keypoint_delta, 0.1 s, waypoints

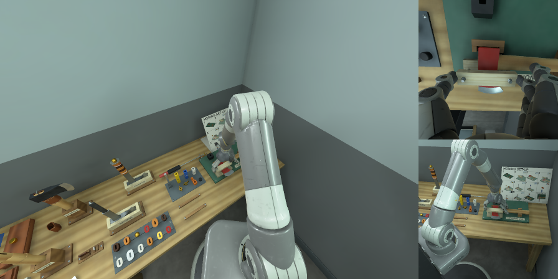R 100 829 532, 1 100 2, 84 -2 54, 124, tips 0 -77 175, 30 95 176, 0 70 178, -30 103 173. Base. Camera 916, 0 73 68, 100 0 0

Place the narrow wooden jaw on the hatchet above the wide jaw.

R499503501514501506490501490t500521502i500500500m500468500r500506496 B500500500
